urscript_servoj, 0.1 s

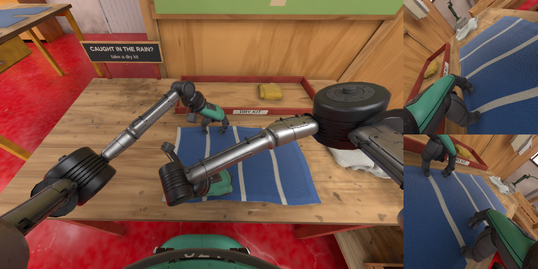R joints 84 12 -110 119 63 -113 172, 297 -34 837, 1 0 -100, 48 -88 0, 48, tips 14 15 124, 24 78 125, 7 78 125, -10 40 66, -22 40 60. L joints 52 11 -47 72 64 -72 -45, 522 -47 837, -1 0 -100, -12 99 0, 46, tips 15 -16 124, 24 -77 125, 7 -77 125, -10 -40 66, -21 -39 59. Torso joints 269. Base. Head 0 46. Camera 121 0 1316, 62 0 -78, 0 -100 0
servoj([1.4671, 0.2094, -1.9264, 2.0708, 1.1030, -1.9712, 3.0037]) # right
rq_move(128) # right
set_thumb([0.014, 0.015, 0.124]) # right
set_index([0.024, 0.078, 0.125]) # right
set_middle([0.007, 0.078, 0.125]) # right
set_ring([-0.010, 0.040, 0.066]) # right
set_little([-0.022, 0.040, 0.060]) # right
servoj([0.9014, 0.1855, -0.8271, 1.2568, 1.1257, -1.2649, -0.7831]) # left
rq_move(133) # left
set_thumb([0.015, -0.016, 0.124]) # left
set_index([0.024, -0.077, 0.125]) # left
set_middle([0.007, -0.077, 0.125]) # left
set_ring([-0.010, -0.040, 0.066]) # left
set_little([-0.021, -0.039, 0.059]) # left
set_torso([0.269])
set_base([0.000, 0.000, 0.0000])
set_head([0.0008, 0.8001])

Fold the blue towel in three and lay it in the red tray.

servoj([1.4637, 0.2111, -1.9330, 2.0558, 1.0944, -1.9559, 2.9906]) # right
rq_move(189) # right
set_thumb([0.015, 0.027, 0.124]) # right
set_index([0.024, 0.066, 0.125]) # right
set_middle([0.007, 0.066, 0.125]) # right
servoj([0.9010, 0.1832, -0.8289, 1.2448, 1.1244, -1.2620, -0.7895]) # left
rq_move(192) # left
set_thumb([0.015, -0.028, 0.124]) # left
set_index([0.024, -0.065, 0.125]) # left
set_middle([0.007, -0.065, 0.125]) # left
set_ring([-0.010, -0.041, 0.066]) # left
set_base([0.000, 0.000, 0.0002])
